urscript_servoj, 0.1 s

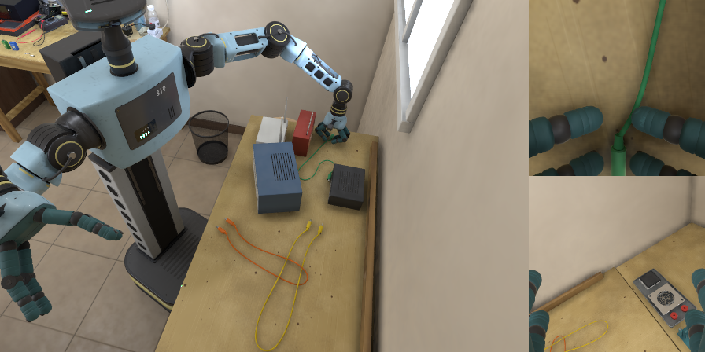R joints 9 74 49 127 -101 89 -49, 430 -400 500, 90 2 -44, -11 -96 -27, 112, tips 19 -66 131, 19 66 131, -19 66 131, -19 -66 131. L joints 86 72 -121 63 117 -60 -11, 435 541 2, 2 -15 -99, -99 -13 0, 17, tips 19 17 109, 19 -17 109, -19 -17 109, -19 17 109. Torso joints 704. Base. Camera 753 -423 946, -35 54 -77, 83 56 2
servoj([0.1503, 1.2851, 0.8581, 2.2236, -1.7596, 1.5557, -0.8474]) # right
rq_move(0) # right
set_thumb([0.019, -0.066, 0.131]) # right
set_index([0.019, 0.066, 0.131]) # right
set_middle([-0.019, 0.066, 0.131]) # right
set_ring([-0.019, -0.066, 0.131]) # right
servoj([1.5062, 1.2523, -2.1170, 1.0993, 2.0358, -1.0477, -0.1852]) # left
rq_move(215) # left
set_thumb([0.019, 0.017, 0.109]) # left
set_index([0.019, -0.017, 0.109]) # left
set_middle([-0.019, -0.017, 0.109]) # left
set_ring([-0.019, 0.017, 0.109]) # left
set_torso([0.704])
set_base([0.000, 0.000, 0.0000])

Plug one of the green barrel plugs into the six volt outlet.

servoj([1.4754, 1.2394, -2.1094, 1.0745, 2.0665, -1.0339, -0.2124]) # left
